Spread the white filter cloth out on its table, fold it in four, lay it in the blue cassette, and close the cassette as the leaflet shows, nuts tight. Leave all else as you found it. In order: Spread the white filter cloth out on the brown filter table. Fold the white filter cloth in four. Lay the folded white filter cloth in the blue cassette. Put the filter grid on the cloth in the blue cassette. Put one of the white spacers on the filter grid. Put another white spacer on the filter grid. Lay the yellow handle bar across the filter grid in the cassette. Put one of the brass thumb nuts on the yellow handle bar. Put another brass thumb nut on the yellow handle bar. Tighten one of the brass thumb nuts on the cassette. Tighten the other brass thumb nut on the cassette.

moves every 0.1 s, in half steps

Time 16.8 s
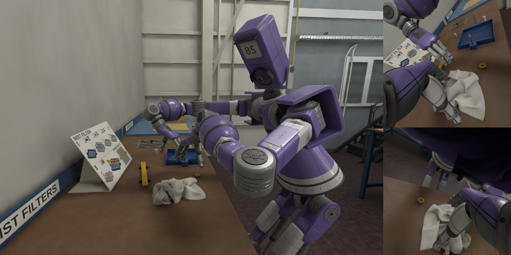C511 R475578478500600500592500461096t515488623i521606624m504606625r487607622e509528526 L499578445500600500571500430096t515512623i521394624m504394625r487393622e537550358

R488542500t500506501i500494501m500494500r500494500 L513540502t500494501i500506501m500506500r500506500
R477580499t500511501i500489501m500488500r500488500 L524578503t500489501i500511501m500512500r500512500
R471604498t500512501i500488501m500488500r500488500 L530602502501502502500t500488501i500512501m500512500r500512500
R472596495500500500500t500513500i500488500m500488500r500488500 L529598502t500488500i500512500m500512500r500512500
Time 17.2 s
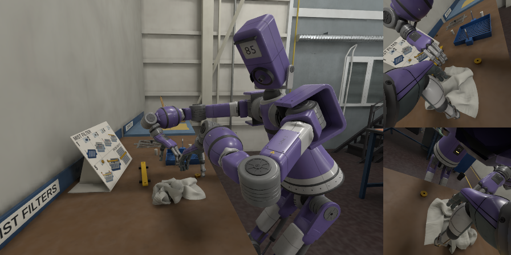C511 R471591478500600500592500461082t515498624i521595626m504596625r488596622e508535520 L503591445500600500571500429081t515502624i521405626m504405625r488404622e541557357

R483562498t500512500i500489500m500488500r500488500 L520562503t500488500i500511500m500512500r500512500
Rt500512500i500489500m500488500r500488500 L507524501t500488500i500511500m500512500r500512500
R498502501t500512500i500489500m500488500r500488500 Lt500488500i500511500m500512500r500512500
Rt500505500i500498500m500499500r500495500 Lt500495500i500502500m500501500r500505500
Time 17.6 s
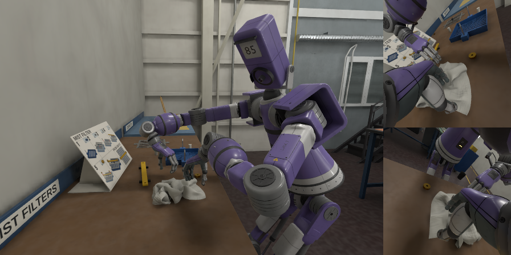C511 R469599478500600500592500461053t515513624i521580626m504581625r488581622e508539515 L505599446499600500570501429052t515487624i521420626m504420625r488419622e545561356

Rt501519497i500490499m500495499r500496500 Lt501481497i500510499m500505499r500504500
Rt500499500i500497500m500497500r500498500 L500500500t500501500i500503500m500503500r500502500
Rt500502500i500497500m500498500 Lt500499500i500502500m500501500
R500506500t499495501m500498500 L502506499t499505501i500499500m500502500
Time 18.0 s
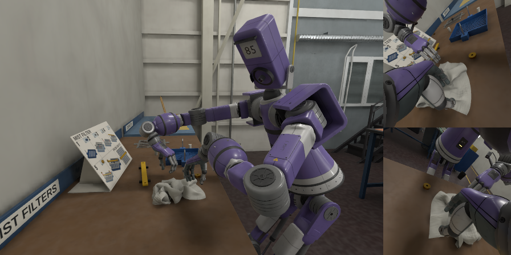C511 R469599477500600500592500461041t515520624i521575625m504577625r488577622e508539515 L505599446499600500570501429042t515481624i521425625m504423625r488423622e545561357

R499518498r500499500 L501518497
R499534498m500498500 L502534495499498498500m500502500
R499548498 L502548495
R499556498 L503556494e514516497
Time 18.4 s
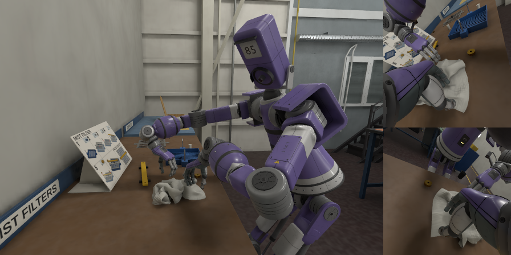C511 R469605477500600500592500461041t515519624i521575625m504575625r488576622e508542513 L506605445500600500571500430042t515482624i521425625m504425625r488424622e547564356

R499550498e500518475 L503552494498500501500
R500540500 L503542496
R498528501 L502530499
R500522500 L500522500
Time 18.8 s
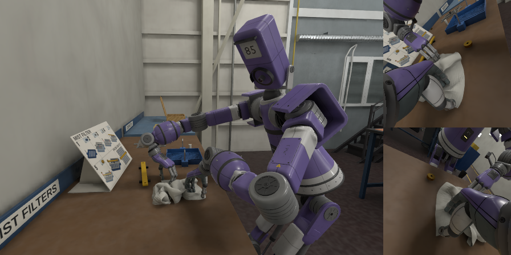C511 R469614477500600500592500461041t515519624i521575625m504575625r488576622e509546509 L506614444500600499571499430042t515482624i521425625m504425625r488424622e549566356

L500510500
Rt500499500
hold
Rm500501501 Lt501500500
Rt500504500i500495500m500496501r500495500 Lt501495500i500504500m500504500r500505500
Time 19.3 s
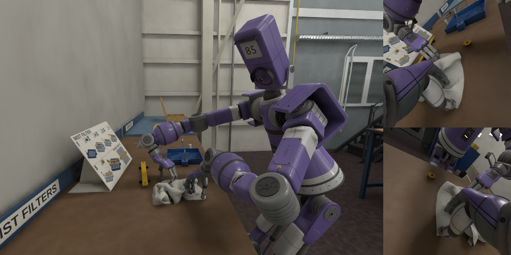C511 R469614477500600500592500461041t515519624i521575625m504575625r488576622e509546508 L506614444500600499571500430041t515482624i521425625m504425625r488424622e549567356

L500506500
R498506501t500504500i500495500r500495500 L500504500i500504500m500504500r500505500
Rt500504500i500494500m500496501r500495500 Lt500495500i500504500m500504500r500505500
Rt500504500m500496501r500495500 Li500504500m500504500r500505500
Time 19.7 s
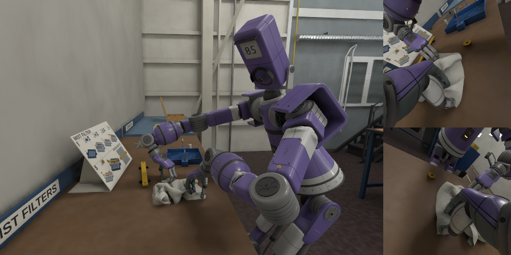C511 R469614477500600499592500461031t515522624i521568626m504570625r488569622e509546508 L506614444500600499571500430032t515478624i521430625m504431625r488431622e549567356

Rt500504500i500494500m500496500r500495500 Lt500496500i500504500m500504500r500505500
Rt500504500i500494500m500496500r500495500 Lt500495500i500504500m500504500r500505500
R500506500t500505500i500494500m500496500r500495500 Lt500495500i500504500m500504500r500505500
Rt500505500i500494500m500496501r500495500 Lt501495500i500504500m500504500r500505500
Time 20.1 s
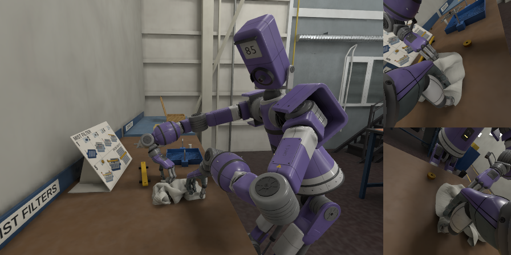C511 R469614477500600500592500461021t515526625i521561626m504565625r488562622e509546508 L506614444500600499571500430024t514474625i521434625m504436625r488437622e549567356

Rt500505500i500494500m500496501r500495500 Lt501494500i500504500m500504500r500505500
Rt500505500i500493500m500496501r500495500 Lt501494500i500504500m500504500r500505500
Rt500505500i500493499m500496500r500494500 Lt500494500i500504500m500505500r500505500
Rt500506500i500492499m500496500r500494500 Lt500494500i500505500m500505500r500505500
